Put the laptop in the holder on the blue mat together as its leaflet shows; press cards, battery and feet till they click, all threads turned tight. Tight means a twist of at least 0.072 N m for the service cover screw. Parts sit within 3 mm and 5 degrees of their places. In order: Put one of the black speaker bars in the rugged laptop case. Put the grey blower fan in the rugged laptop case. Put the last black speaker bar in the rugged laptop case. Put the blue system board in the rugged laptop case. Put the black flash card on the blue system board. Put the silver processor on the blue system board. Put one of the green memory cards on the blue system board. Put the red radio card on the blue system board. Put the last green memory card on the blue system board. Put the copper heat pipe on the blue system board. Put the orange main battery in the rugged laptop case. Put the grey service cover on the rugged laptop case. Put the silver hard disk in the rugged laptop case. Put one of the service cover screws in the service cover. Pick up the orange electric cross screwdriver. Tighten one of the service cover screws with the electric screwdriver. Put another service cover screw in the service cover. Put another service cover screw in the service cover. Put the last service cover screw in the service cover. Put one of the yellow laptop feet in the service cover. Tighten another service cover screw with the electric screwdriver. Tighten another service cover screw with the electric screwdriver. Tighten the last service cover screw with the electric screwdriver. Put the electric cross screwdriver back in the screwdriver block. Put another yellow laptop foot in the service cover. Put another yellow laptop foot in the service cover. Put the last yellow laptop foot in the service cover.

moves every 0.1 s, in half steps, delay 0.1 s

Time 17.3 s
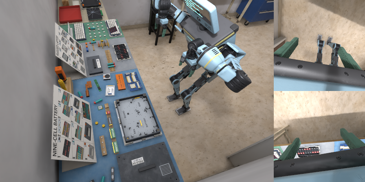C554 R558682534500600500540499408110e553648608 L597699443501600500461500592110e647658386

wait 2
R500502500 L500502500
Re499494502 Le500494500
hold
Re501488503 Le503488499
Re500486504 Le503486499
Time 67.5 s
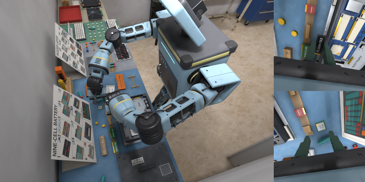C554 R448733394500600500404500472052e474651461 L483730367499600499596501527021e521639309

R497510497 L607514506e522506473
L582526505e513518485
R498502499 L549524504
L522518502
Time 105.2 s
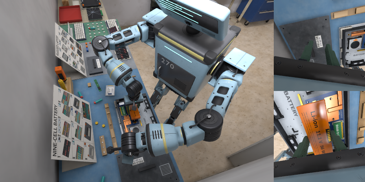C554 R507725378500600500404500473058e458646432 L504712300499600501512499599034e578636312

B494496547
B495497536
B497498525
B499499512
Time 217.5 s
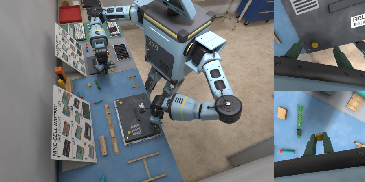C554 R453727451500600501559499580019e440648526 L538727356500600500524500597080e603638330

R590498405498482499500
R600498418500482500500
R608498426500482500500
R615498437498482499500e527514398
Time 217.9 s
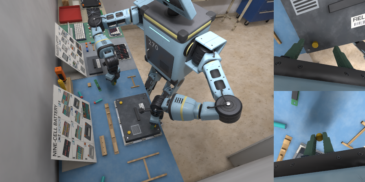C554 R473726431500600500548500588019e441651501 L538727356501600500524500597080e603638330

R618500446498484499500e536512399
R619498449500484500500e545514401
R620498448500482500500e555516401
R620500448498482499500e564516403
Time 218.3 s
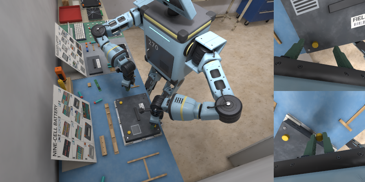C554 R500725418500600500536500593019e449654478 L538727356501600500524500597080e603638330

R616500450498484499500
R593502460500488500500
R567502471499492502500
R540502483498494499500
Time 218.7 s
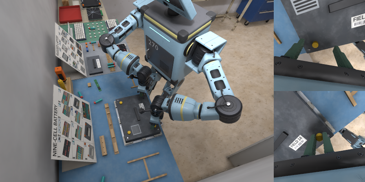C554 R523726408500600501526500597019e464658459 L538727356501600500524500597080e603638330

R520502493498496499500
R507502498
hold
hold
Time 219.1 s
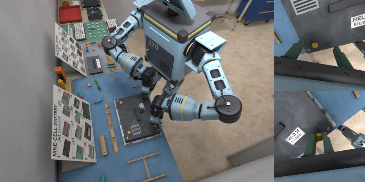C554 R527726407500600500523500597019e468659455 L538727356501600500524500597080e603638330

R493506500503500500500
R487514498
R488520499
R496522499
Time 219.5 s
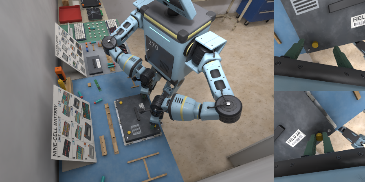C554 R525728406500600501523499597019e468659455 L538727356501600500524500597080e603638330

R500518500
R502514501
R500512500
R500512500
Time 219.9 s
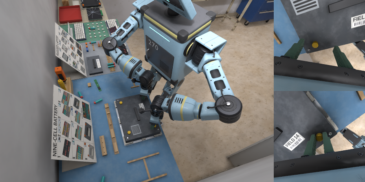C554 R525732406500600501524499597019e468661456 L538727356501600500524500597080e603638330

R502514501
R502516501
R502518501
hold
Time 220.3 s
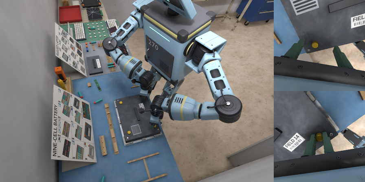C554 R525733406500600500523500597019e468662456 L538727356501600500524500597080e603638330

R500514503
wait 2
R500506503
R500500503503500500510
R500500503503500500509
hold
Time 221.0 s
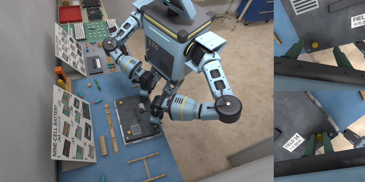C554 R525733406500600501523499597024e468662456 L538727356501600500524499597080e603638330

hold
R500496500
R501484498
R494470505
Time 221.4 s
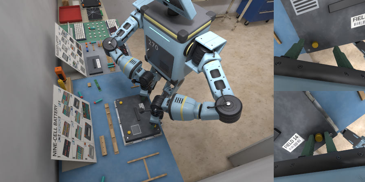C554 R525733407500600501523498597028e468662456 L538727356500600500524500597080e603638330

R465464539
R435462576500500500540e427466567
R419468594501500498540e417464590
R415474599501500498540
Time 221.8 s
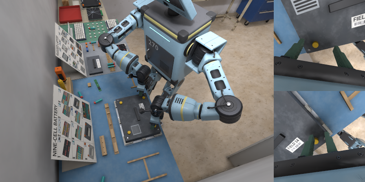C554 R518725415500600501523499597036e459657463 L538727356500600500524500597080e603638330

R416478597501500498529
R416480597
R415480599e454466631
R414480598e465462636
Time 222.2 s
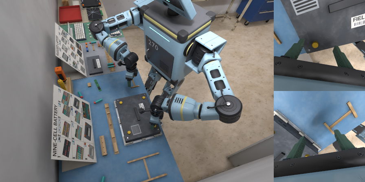C554 R499720436501600501523499597080e444651489 L538727356500600500524500597080e603638330

R415480596e480466643
R416480597e495470649
R416480597e511468651
R418482596
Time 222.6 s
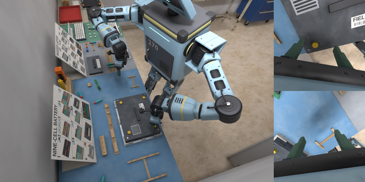C554 R480715457501600501523499597080e439643521 L538727356500600500524500597080e603638330

R421484588
R432486577
R453492552
R474498528
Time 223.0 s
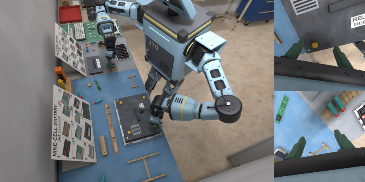C554 R463712477501600501523499597080e447639550 L538727356500600500524500597080e603638330

R489502512
hold
hold
hold
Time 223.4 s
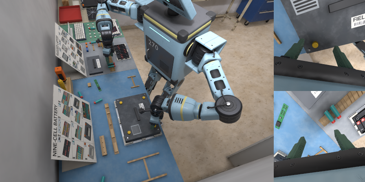C554 R459712481501600501523499597080e449639555 L538727356501600500524500597080e603638330

L520466477
L538430453
L544416445
L543422450
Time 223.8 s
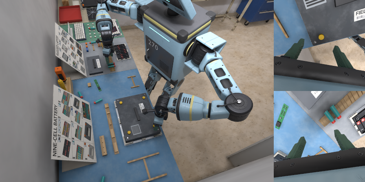C554 R459711481501600501523499597080e449639555 L543717349500600500524500597080e611635331

L533438460
L523456472
L512478484
hold
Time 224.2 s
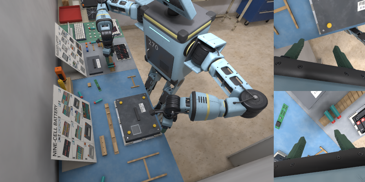C554 R459712481501600501523499597080e449639555 L549704341500600500524500597080e624633334

L500500500
hold
hold
hold
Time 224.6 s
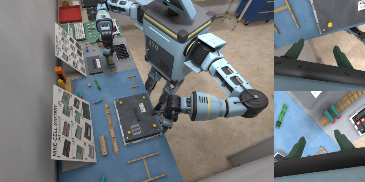C554 R459712481501600501523499597080e449639555 L550704341501600500524500597080e625633335

hold
hold
hold
hold
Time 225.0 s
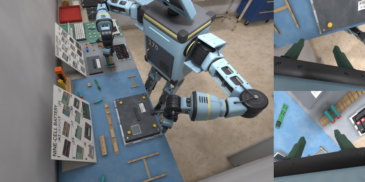C554 R459712481501600501523499597080e449639555 L550704341501600500524500597080e625633335

done
